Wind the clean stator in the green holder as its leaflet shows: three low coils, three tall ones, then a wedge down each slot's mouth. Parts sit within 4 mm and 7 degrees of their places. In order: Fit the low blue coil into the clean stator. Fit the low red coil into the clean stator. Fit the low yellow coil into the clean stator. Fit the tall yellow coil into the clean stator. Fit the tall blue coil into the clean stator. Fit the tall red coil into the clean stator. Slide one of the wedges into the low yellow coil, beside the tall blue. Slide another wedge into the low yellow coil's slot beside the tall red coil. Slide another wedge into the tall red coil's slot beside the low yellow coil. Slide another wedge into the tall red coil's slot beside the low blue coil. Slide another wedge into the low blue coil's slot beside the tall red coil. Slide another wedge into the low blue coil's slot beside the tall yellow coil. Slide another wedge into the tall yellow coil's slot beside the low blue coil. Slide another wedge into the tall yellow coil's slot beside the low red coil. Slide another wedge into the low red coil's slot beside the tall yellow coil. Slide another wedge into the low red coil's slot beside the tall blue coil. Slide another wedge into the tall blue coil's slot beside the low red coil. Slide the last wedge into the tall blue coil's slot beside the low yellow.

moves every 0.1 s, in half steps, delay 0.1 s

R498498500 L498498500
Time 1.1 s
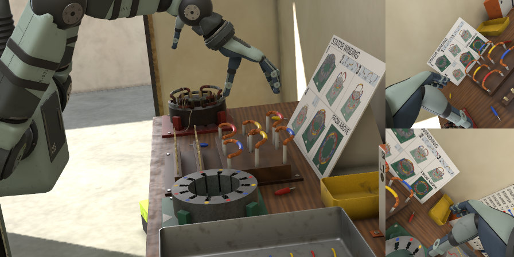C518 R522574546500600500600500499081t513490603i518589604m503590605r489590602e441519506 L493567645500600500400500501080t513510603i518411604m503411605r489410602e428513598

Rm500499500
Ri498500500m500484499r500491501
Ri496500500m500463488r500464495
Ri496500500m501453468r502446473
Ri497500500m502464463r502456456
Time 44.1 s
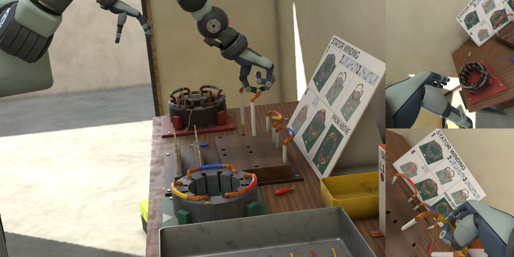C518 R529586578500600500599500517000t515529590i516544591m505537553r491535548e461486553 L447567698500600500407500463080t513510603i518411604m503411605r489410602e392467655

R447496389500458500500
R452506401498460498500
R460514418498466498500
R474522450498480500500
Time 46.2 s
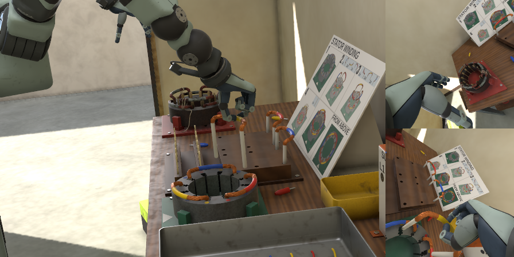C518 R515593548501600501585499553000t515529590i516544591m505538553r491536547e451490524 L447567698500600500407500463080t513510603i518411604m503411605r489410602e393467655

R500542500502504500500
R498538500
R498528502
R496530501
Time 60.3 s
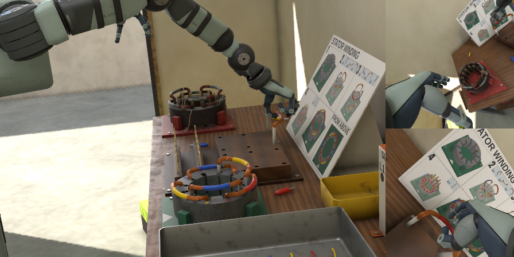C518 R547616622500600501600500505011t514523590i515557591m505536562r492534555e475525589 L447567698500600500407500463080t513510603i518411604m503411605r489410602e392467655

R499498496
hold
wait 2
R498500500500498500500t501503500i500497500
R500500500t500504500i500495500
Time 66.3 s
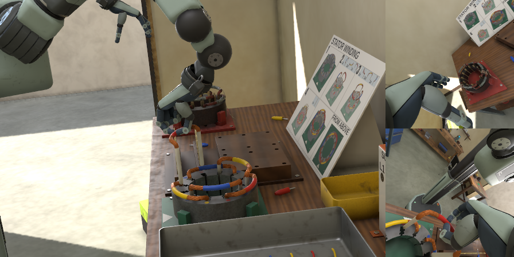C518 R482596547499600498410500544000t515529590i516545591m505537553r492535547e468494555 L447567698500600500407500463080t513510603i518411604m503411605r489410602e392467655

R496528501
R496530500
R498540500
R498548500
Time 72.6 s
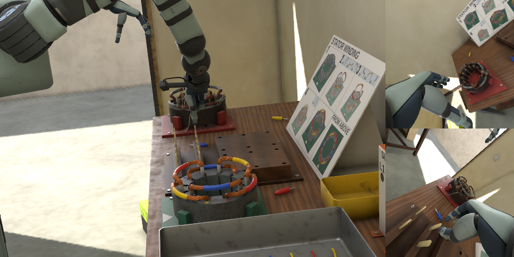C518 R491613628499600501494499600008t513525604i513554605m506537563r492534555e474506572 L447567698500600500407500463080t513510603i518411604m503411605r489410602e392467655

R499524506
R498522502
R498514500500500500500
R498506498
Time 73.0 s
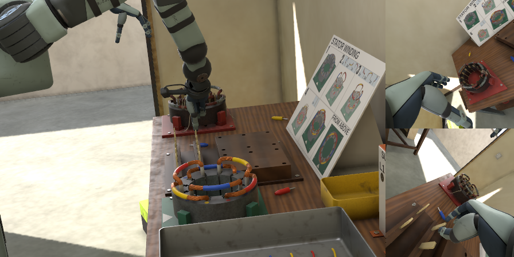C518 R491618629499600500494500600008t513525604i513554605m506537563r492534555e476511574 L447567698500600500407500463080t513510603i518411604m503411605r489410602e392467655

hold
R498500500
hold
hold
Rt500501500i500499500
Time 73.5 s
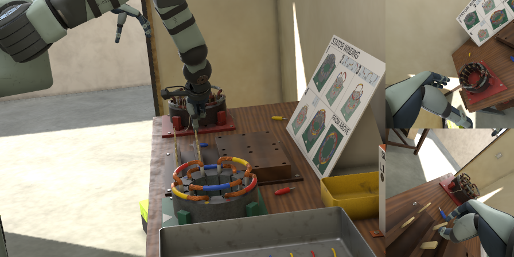C518 R491619629499600500494500600008t513525604i513554605m506537563r492534555e476512574 L447567698500600500407500463080t513510603i518411604m503411605r489410602e392467655

Rt500504500i501496500
hold
Rt500504500i500496500
Rt500504500i500496500
Rt500504500i500496500
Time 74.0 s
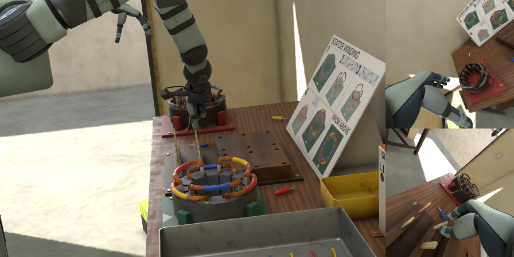C518 R491619629499600500494500600003t513529604i514550605m506537563r492534555e476512574 L447567698500600500407500463080t513510603i518411604m503411605r489410602e392467655

Rt500500499i500499500
Rt500500499m500500499
R498496500r500500499
R498484500t500501500i500498499
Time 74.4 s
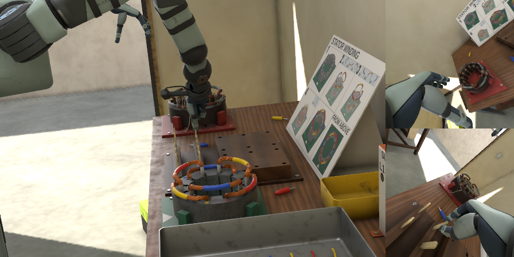C518 R491619629499600500494500600001t513529604i513549606m506537563r492534555e476511574 L447567698500600500407500463080t513510603i518411604m503411605r489410602e392467655

R498470498m500499499
R498458498t500502500
R498450500i500499500
R496438500e482458484
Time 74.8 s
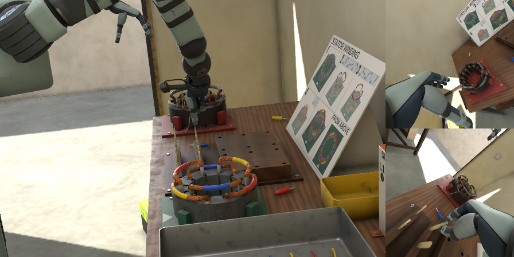C518 R491614629499600500494500600002t513528604i513548605m506537561r492534554e474507573 L447567698500600500407500463080t513510603i518411604m503411605r489410602e392467655

R499426496e477450477
R498422482498496500500e471448470
R499424460498490500500e469450458
R500444421500482500500e475462440
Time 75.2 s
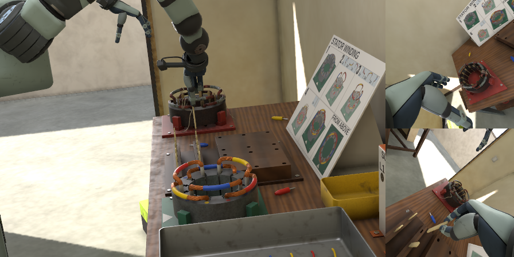C518 R491598627499600500493500600001t513529604i513549606m506536561r492534554e469496568 L447567698500600500407500463080t513510603i518411604m503411605r489410602e392467655

R502468389502476500500
R502486373500474502500
R503496367500472502500
R500500371500470500500
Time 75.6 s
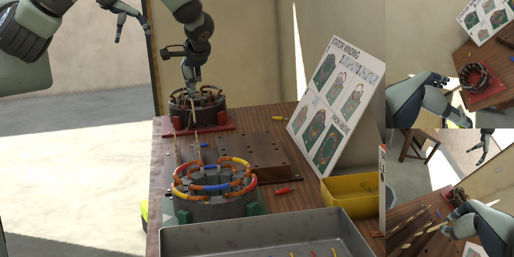C518 R491590605499600500477500597001t513529604i513549606m506536561r492534554e464489553 L447567698500600500407500463080t513510603i518411604m503411605r489410602e392467655

R500500371500470500500
R500498371498472500500
R502498371498472500500
R502500369498470500500
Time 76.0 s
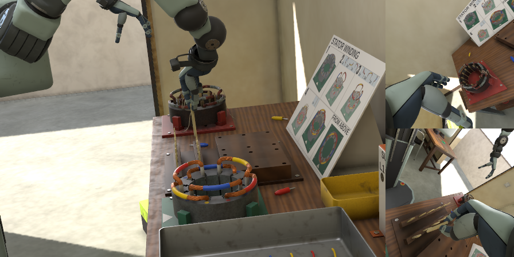C518 R491590577499600501457499590001t513529604i513549606m506536561r492534554e461489542 L447567698500600500407500463080t513510603i518411604m503411605r489410602e392467655

R502500369500470500500
R500500369500472500500
R500502375498472500500
R498516391498476500500
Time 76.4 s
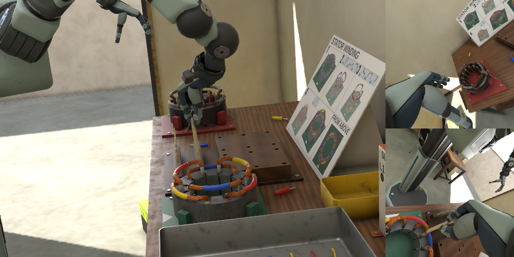C518 R492590552499600501440499580001t513529604i513549606m506536561r492534554e461493536 L447567698500600500407500463080t513510603i518411604m503411605r489410602e393467655

R495532413498482500500
R493540447498490500500
R493536479
R495522495
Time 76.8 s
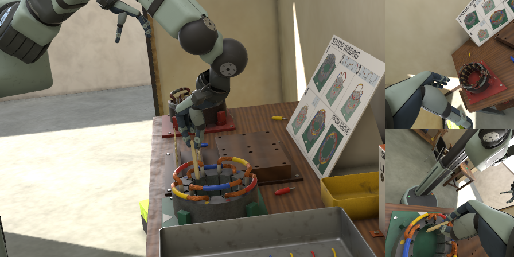C518 R491596529499600500428499569001t513529604i513549606m506536561r492534554e465500532 L447567698500600500407500463080t513510603i518411604m503411605r489410602e393467655

R496508501
R496502501
hold
hold
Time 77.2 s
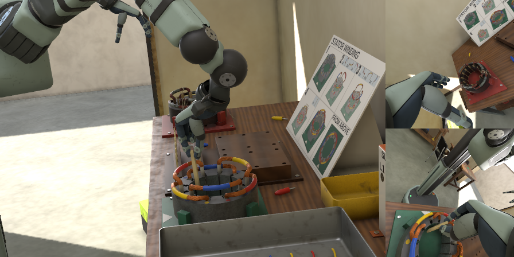C518 R490600528499600500428500569001t513529604i513549606m506536561r492534554e466502532 L447567698500600500407500463080t513510603i518411604m503411605r489410602e393467655

hold
hold
R492506499500498500500
R486512496500496500500
R488512497
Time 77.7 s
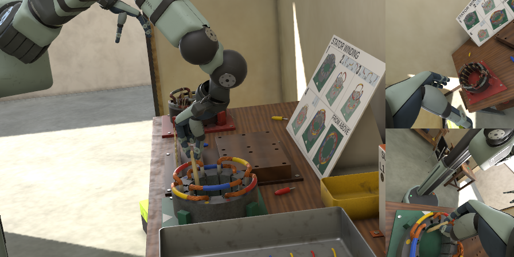C518 R490600528499600500428500569001t513529604i513549606m506536561r492534554e467503532 L447567698500600500407500463080t513510603i518411604m503411605r489410602e393467655

R492506499500498500500
R494506499
R496506501
R498506504
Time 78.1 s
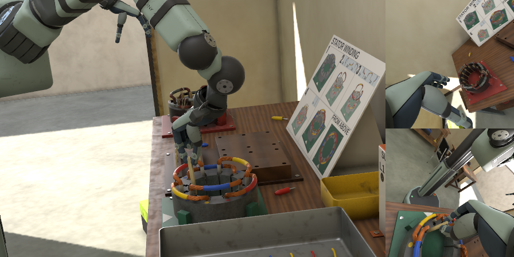C518 R489602527499600500426499567001t513529604i513549606m506536561r492534554e468504533 L447567698500600500407500463080t513510603i518411604m503411605r489410602e393467655

R498508504
R496508501
R496508500
hold
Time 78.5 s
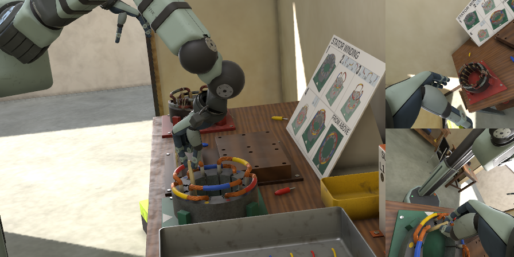C518 R488605527499600500426499567001t513529604i513549606m506536561r492534554e468505533 L447567698500600500407500463080t513510603i518411604m503411605r489410602e393467655

hold
hold
R500504502500500502500
R500512500501500504500
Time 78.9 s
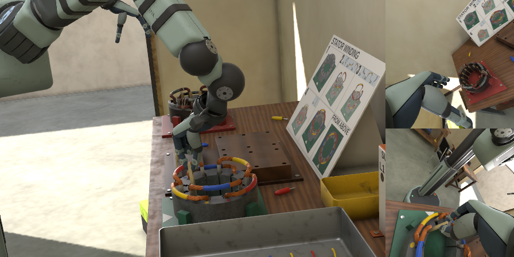C518 R488605527499600500426499567001t513529604i513549606m506536561r492534554e469506533 L447567698500600500407500463080t513510603i518411604m503411605r489410602e393467655

R500524498503500504500
R502536498503500504500
R500540500
R498538500
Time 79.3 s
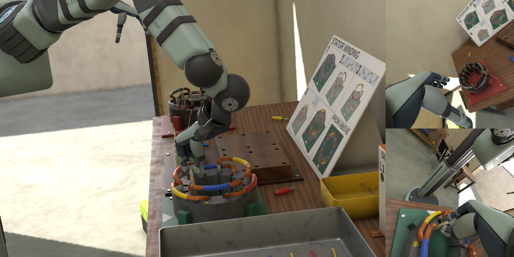C518 R489611527495600502426496567001t513529604i513549606m506536561r492534554e470512530 L447567698500600500407500463080t513510603i518411604m503411605r489410602e393467655

R498528502
R496518501
hold
R496502501
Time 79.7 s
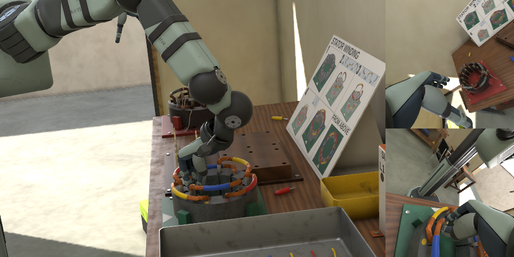C518 R489618527495600502426495567001t513529604i513548606m506536561r492534554e472518530 L447567698500600500407500463080t513510603i518411604m503411605r489410602e393467655

hold
R498498502
hold
R498496502t500501500i500501500
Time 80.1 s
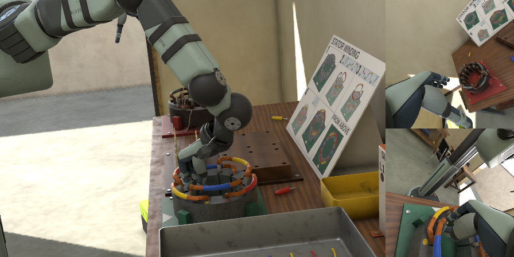C518 R489618527495600502426495567001t513529604i513548605m506536561r492534554e472518530 L447567698500600500407500463080t513510603i518411604m503411605r489410602e392467655

Rt500498500i500504500m500500501r500500501
R496496501t500496500i499505500
R496492501
R498476500
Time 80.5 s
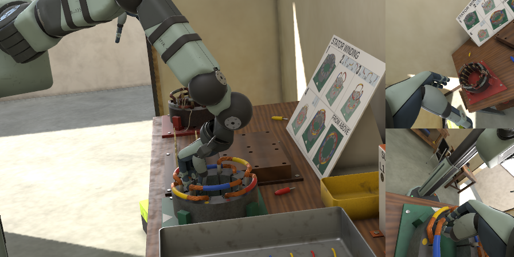C518 R489618527495600502426495567003t513528605i513550605m506536561r492534555e472518530 L447567698500600500407500463080t513510603i518411604m503411605r489410602e392467655

R498456504
R498440520500504500500i500501500
R499434542498510500500
R498450582498520500500e480444516
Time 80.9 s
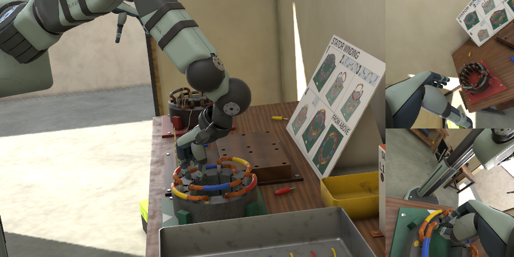C518 R489610528495600502427495568008t512525604i513553606m506536562r492534555e470511531 L447567698500600500407500463080t513510603i518411604m503411605r489410602e393467655

R497472617498528500500
R500488631498532500500
R501496635498532498500
R499498633498532498500
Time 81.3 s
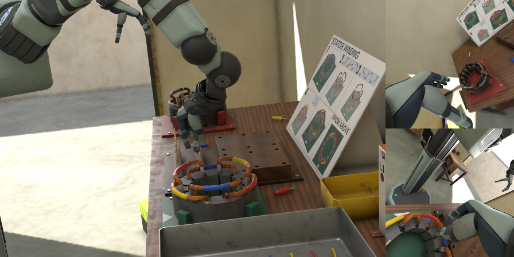C518 R490603551496600501441497581008t513525604i513554605m506536562r492534555e467500536 L447567698500600500407500463080t513510603i518411604m503411605r489410602e392467655

R497498635500534498500
R497498633500534498500
R497498633498532498500
R499498635498532498500
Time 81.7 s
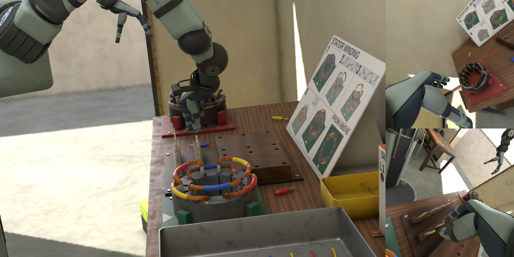C518 R490603580497600500463499593008t513525604i513554605m506536562r492534555e468497543 L447567698500600500407500463080t513510603i518411604m503411605r489410602e392467655

R500502631498532498500
R499516621500530498500e519518557
R499530603500524498500e523532555
R500548566500516498500
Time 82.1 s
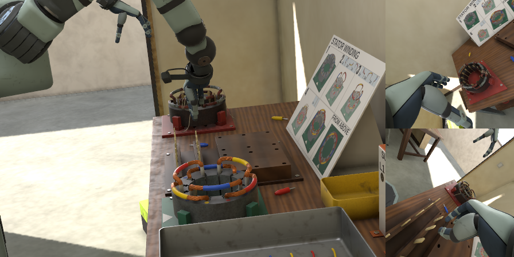C518 R491604609498600499486500599008t513525604i513554605m506536562r492534555e471499556 L447567698500600500407500463080t513510603i518411604m503411605r489410602e392467655

R498560536500510498500
R499554512
R498536502
R496522498
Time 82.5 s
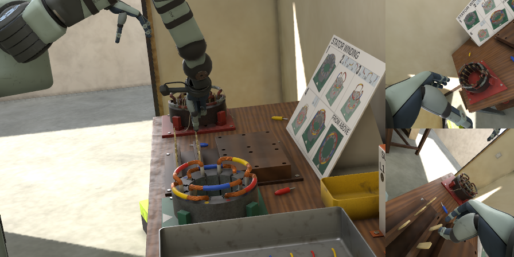C518 R491615619499600499495501600008t513525604i513554605m506536562r492534555e476508564 L447567698500600500407500463080t513510603i518411604m503411605r489410602e392467655

R498510498
hold
R498500500
hold
hold
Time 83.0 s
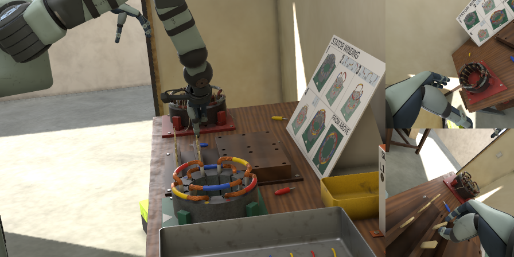C518 R491619619499600499495501600008t513525604i513554605m506536562r492534555e477511565 L447567698500600500407500463080t513510603i518411604m503411605r489410602e392467655

Rt500502500i500498500
Rt500505500i500494500
Rt500505500
Rt500505500i501494500
R498498500t500505500i501494500
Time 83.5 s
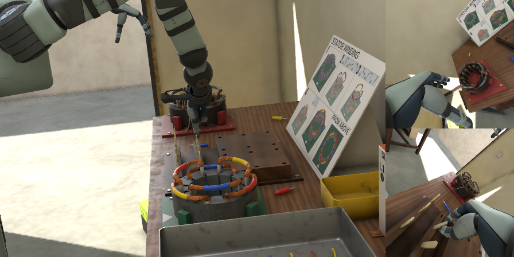C518 R491619619499600499495501600002t513529605i513549606m506536562r492534555e477511565 L447567698500600500407500463080t513510603i518411604m503411605r489410602e392467655

Rt500501499i500497499
R498496500i500498498r500500499
R498484500m500500499
R498470500
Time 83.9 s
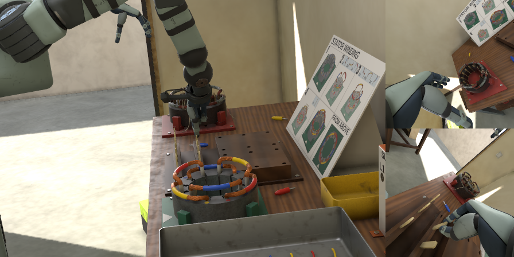C518 R491618619499600499495501600001t512528604i513547606m506536562r492534555e477510565 L447567698500600500407500463080t513510603i518411604m503411605r489410602e392467655

R498458500
R498450500
R498438500
R499428496
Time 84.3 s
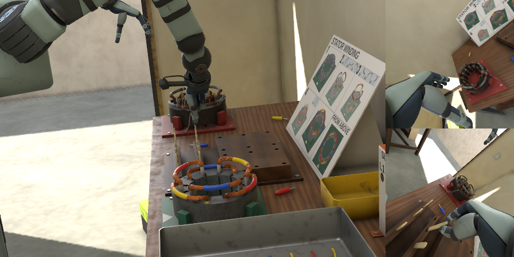C518 R491609619499600499495501600001t512528604i513548605m506536561r492534554e474504563 L447567698500600500407500463080t513510603i518411604m503411605r489410602e392467655

R498422482500498500500i500499500
R497426459500496500500
R496446421500494500500
R496470391500492500500
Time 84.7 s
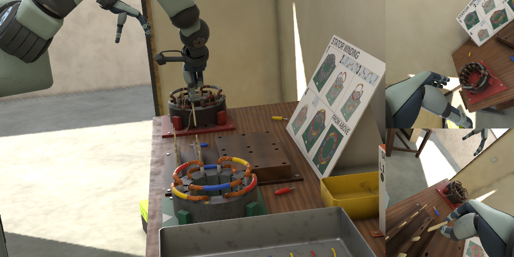C518 R491594614500600499493501600001t512529604i513548605m506536561r492534554e466492557 L447567698500600500407500463080t513510603i518411604m503411605r489410602e392467655

R496486372500490500500
R496496371500490500500
R496500372500490500500t501501500
R494500372500488502500
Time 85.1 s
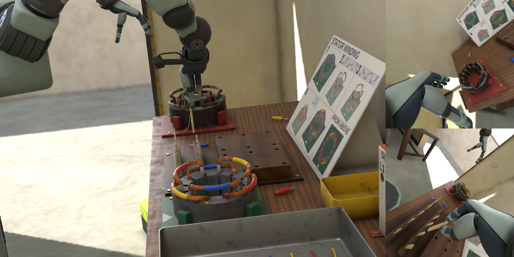C518 R490590585500600500486500599001t512529604i513548605m506536561r492534554e459488540 L447567698500600500407500463080t513510603i518411604m503411605r489410602e393467655

R494498370500488502500
R496498371498490500500
R496500372498490500500
R494502374498490500500
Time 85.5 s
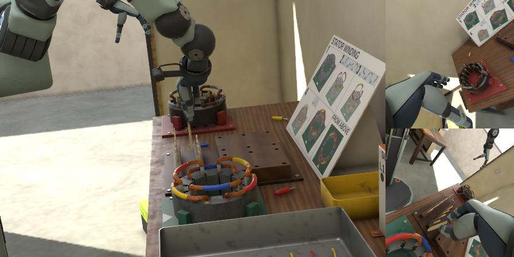C518 R489590556499600500478499597001t513529604i513548605m506536561r492534554e454488529 L447567698500600500407500463080t513510603i518411604m503411605r489410602e393467655

R492516390498492500500
R489532414500494500500
R488540452500496500500e511532477
R490536483
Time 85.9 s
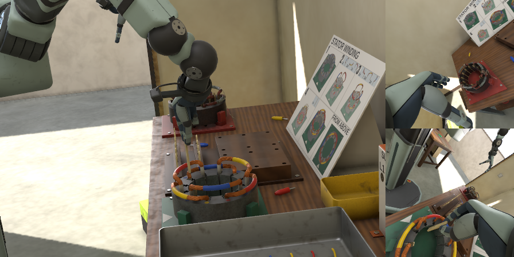C518 R487594536499600501473499596001t513528604i513548605m506536561r492534554e453493522 L447567698500600500407500463080t513510603i518411604m503411605r489410602e393467655

R492522499
R496508503498500500500
R496502501
hold
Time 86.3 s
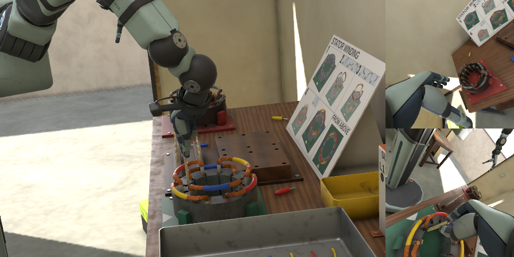C518 R486600533499600500472500596001t513528604i513548605m506536561r492534554e455497520 L447567698500600500407500463080t513510603i518411604m503411605r489410602e393467655

hold
R498498502
Rt499502500
hold
